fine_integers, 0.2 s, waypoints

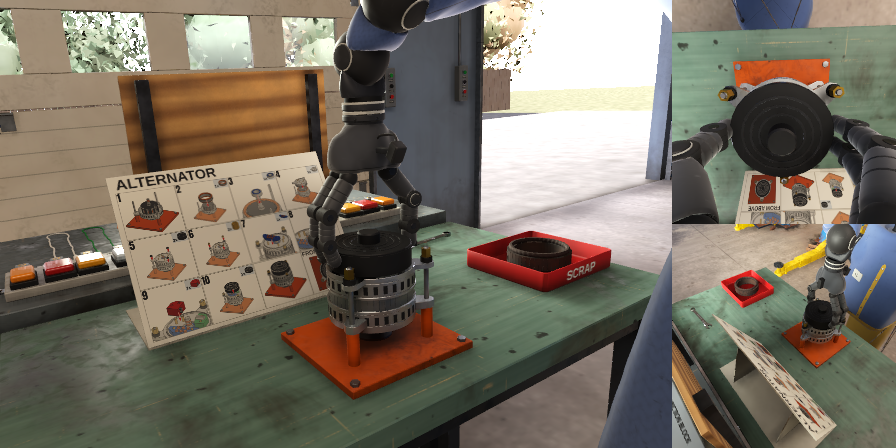R 542 107 986, 0 0 -100, -1 100 0, 117, tips 0 -73 176, 15 66 178, -15 67 178. Base. Camera -76 459 1207, 87 -42 -26, -45 -89 -6
54219,10722,98641,-109,31386,52,11666,0,-7299,17641,1517,6551,17789,-1517,6683,17797,0,0,0

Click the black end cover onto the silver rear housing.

54198,10674,97474,-113,31411,117,10189,0,-3594,17623,1517,3817,17717,-1517,3738,17720,-5,13,1
